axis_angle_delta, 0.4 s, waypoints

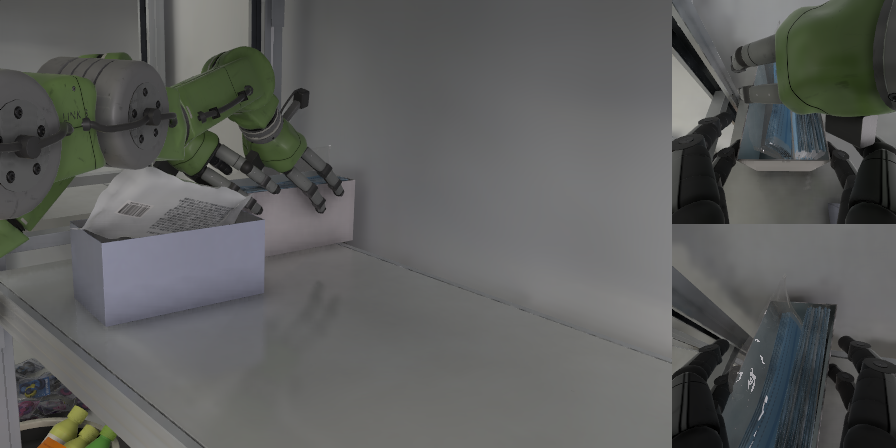R 791 235 95, 67 34 -66, 26 -94 -23, 122, tips 18 -69 147, 18 69 146, -18 58 148, -18 -59 148. L 692 240 97, 79 -3 -61, -6 -100 -3, 116, tips 18 66 146, 18 -66 146, -18 -53 149, -18 53 149. Camera 79 -654 335, 65 72 -26, 75 -66 4

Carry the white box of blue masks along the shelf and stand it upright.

right position: 0.0 0.0 0.4; rotation: 0.07 -0.40 0.92 0.2; gripper: 12.2; thumb: 0.0 0.0 0.0; index: 0.0 0.0 0.0; middle: 0.0 -0.9 0.1; ring: 0.0 0.7 0.1
left position: 0.0 0.0 0.4; gripper: 11.6; thumb: 0.0 0.0 0.0; index: 0.0 0.0 0.0; middle: 0.0 0.9 0.1; ring: 0.0 -0.9 0.1
